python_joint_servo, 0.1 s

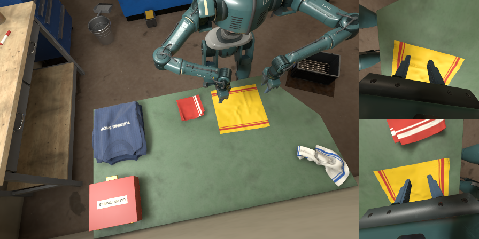R joints 81 50 -95 117 80 -82 -22, 391 -186 912, -1 0 -100, -100 1 1, 41. L joints 94 28 -109 111 88 -73 -8, 385 80 914, -1 1 -100, 100 -1 -1, 42. Torso joints 424. Base. Camera 870 -426 1843, -39 0 -92, 18 98 -8
right.servo_j([1.410, 0.873, -1.650, 2.039, 1.394, -1.439, -0.377])
right.gripper.move(0.041)
left.servo_j([1.644, 0.492, -1.910, 1.941, 1.531, -1.274, -0.136])
left.gripper.move(0.042)
torso.move(0.424)
base.move(0.000, 0.000, 0.000)

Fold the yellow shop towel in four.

right.servo_j([1.420, 0.830, -1.637, 1.920, 1.413, -1.431, -0.456])
left.servo_j([1.642, 0.481, -1.900, 1.830, 1.554, -1.277, -0.238])
